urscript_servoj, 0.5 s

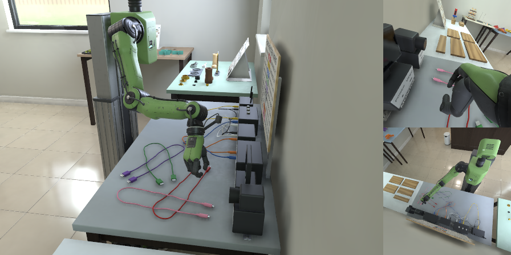R joints 26 34 68 -81 92, 552 -524 80, 28 7 -96, -13 -99 -11, 10, tips 17 29 106, 18 65 108, 7 43 74, -10 40 66. Torso joints 763. Base. Camera 799 -1398 663, -29 87 -41, 95 31 0
servoj([0.4519, 0.5877, 1.1877, -1.4157, 1.6049])
rq_move(229)
set_thumb([0.017, 0.029, 0.106])
set_index([0.018, 0.065, 0.108])
set_middle([0.007, 0.043, 0.074])
set_ring([-0.010, 0.040, 0.066])
set_torso([0.763])
set_base([0.000, 0.000, 0.0000])

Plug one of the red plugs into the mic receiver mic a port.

servoj([0.4479, 0.5881, 1.1976, -1.4213, 1.6069])
rq_move(228)
set_thumb([0.018, 0.030, 0.107])
set_index([0.018, 0.064, 0.108])
set_base([0.037, -0.003, -0.1483])
